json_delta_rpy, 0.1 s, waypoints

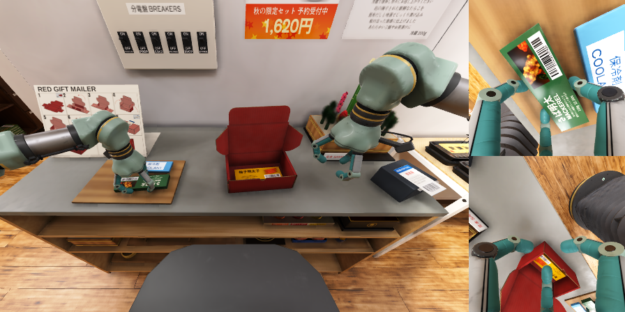R 423 -274 175, 4 1 -100, -44 90 -2, 46, tips 0 -31 133, 27 16 133, -27 16 133. L 479 333 24, 0 0 -100, 100 10 0, 67, tips 0 47 146, 32 -22 145, -32 -22 145. Base. Head 0 42. Camera 109 0 497, 74 0 -67, 0 -100 0

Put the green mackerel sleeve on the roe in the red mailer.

{"right": {"position": {"x": 0.0, "y": 0.1, "z": 0.0}, "rotation": {"roll": 0.1, "pitch": 0.0, "yaw": 0.0}, "thumb": {"thumb_x": 0.0, "thumb_y": -1.1, "thumb_z": 0.0}, "index": {"index_x": 0.3, "index_y": 0.1, "index_z": -0.6}, "middle": {"middle_x": 0.1, "middle_y": 0.4, "middle_z": 0.1}}, "left": {"position": {"x": -0.1, "y": 0.2, "z": 5.7}, "rotation": {"roll": 0.1, "pitch": 0.0, "yaw": 0.0}, "grip": 0.35, "thumb": {"thumb_x": 0.0, "thumb_y": -16.0, "thumb_z": -2.7}, "index": {"index_x": -4.8, "index_y": 14.8, "index_z": -3.0}, "middle": {"middle_x": 4.4, "middle_y": 15.9, "middle_z": -3.0}}, "base": {"forward": 0.0, "left": 0.1, "turn_left": 0.0}, "head": {"pan": 0.2, "tilt": 0.0}}
